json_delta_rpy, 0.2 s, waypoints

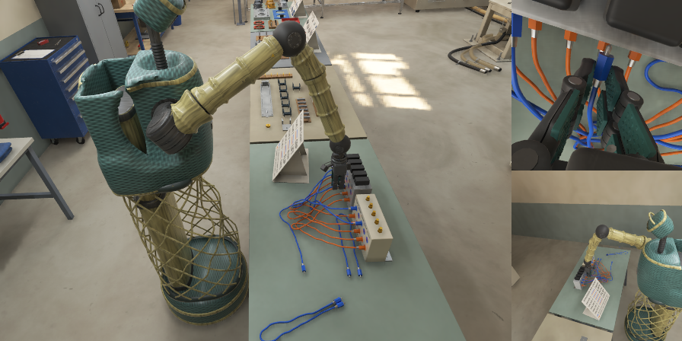R 744 -142 112, 7 -1 -100, -8 -100 1, 15. Base. Camera 307 -1196 1141, 4 76 -65, 99 -10 -5

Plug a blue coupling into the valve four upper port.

{"arm": {"position": {"x": 2.8, "y": 0.7, "z": 0.2}, "grip": 0.00}, "base": {"forward": -0.1, "left": 0.0, "turn_left": 0.0}}
